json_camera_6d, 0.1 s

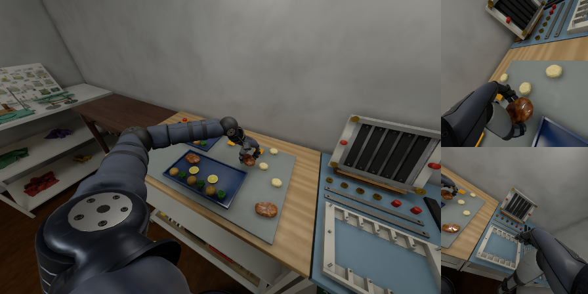R 301 128 145, 0 77 63, 65 -48 59, 96, tips 15 -12 123, 21 106 124, 4 106 125, -13 107 122, -28 104 102. L 130 54 704, 0 77 64, -91 27 -33, 51, tips 15 -13 125, 24 -78 125, 7 -78 125, -10 -41 59, -21 -40 54. Base. Camera 560, 0 -77 -64
{"right": {"position": [0.301, 0.128, 0.145], "rotation": [-0.757, -0.415, 0.504, 0.653, -0.480, 0.586], "gripper": 0.096, "thumb": [0.015, -0.012, 0.123], "index": [0.021, 0.106, 0.124], "middle": [0.004, 0.106, 0.125], "ring": [-0.013, 0.107, 0.122], "little": [-0.028, 0.104, 0.102]}, "left": {"position": [0.130, 0.054, 0.704], "rotation": [0.425, 0.577, -0.697, -0.905, 0.273, -0.326], "gripper": 0.051, "thumb": [0.015, -0.013, 0.125], "index": [0.024, -0.078, 0.125], "middle": [0.007, -0.078, 0.125], "ring": [-0.010, -0.041, 0.059], "little": [-0.021, -0.040, 0.054]}, "base": [0.000, 0.000, 0.000]}

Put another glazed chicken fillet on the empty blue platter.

{"right": {"position": [0.301, 0.128, 0.144], "rotation": [-0.757, -0.415, 0.505, 0.653, -0.480, 0.585], "gripper": 0.096, "thumb": [0.015, -0.012, 0.123], "index": [0.021, 0.106, 0.124], "middle": [0.004, 0.106, 0.125], "ring": [-0.013, 0.107, 0.122], "little": [-0.028, 0.104, 0.102]}, "left": {"position": [0.085, 0.056, 0.703], "rotation": [0.569, 0.519, -0.638, -0.823, 0.361, -0.440], "gripper": 0.036, "thumb": [0.015, -0.018, 0.124], "index": [0.024, -0.077, 0.125], "middle": [0.007, -0.074, 0.124], "ring": [-0.010, -0.041, 0.059], "little": [-0.021, -0.040, 0.054]}, "base": [0.000, 0.000, 0.000]}
